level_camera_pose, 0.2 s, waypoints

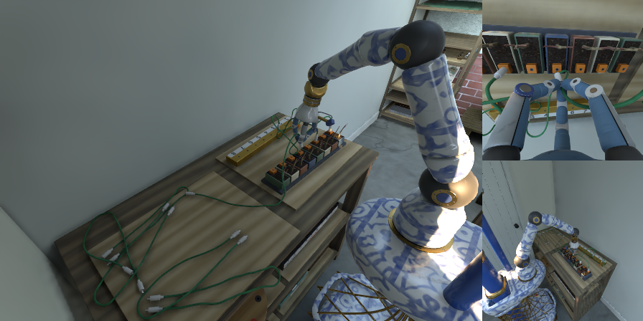R 210 567 828, -14 99 -1, -95 -14 -27, 3, tips 0 -12 145, 8 3 146, -7 3 147. Base. Camera 1537, -2 63 78, 100 3 0
R553642457486599499405486473003t500500500i500500500m500500500 B500500500

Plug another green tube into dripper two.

R552644457486599499405486473000t500505498i490496495m511496494
